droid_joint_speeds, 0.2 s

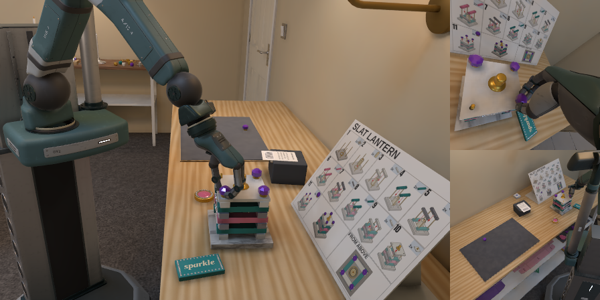R joints -19 24 111 13 8, 572 197 151, -10 5 -99, 97 22 -9, 17, tips 13 33 123, 22 65 124, 3 63 124. Torso joints 615. Base. Camera 1082 -292 545, -67 63 -39, 67 74 5

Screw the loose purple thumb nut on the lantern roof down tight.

[0.02, -0.01, 0.05, -0.08, 0.38, 0.98, 0.000, 0.000, 0.000, 0.000, 0.000, 0.000, 0.000, 0.000, 0.000, 0.000, 0.000, 0.000, 0.00]
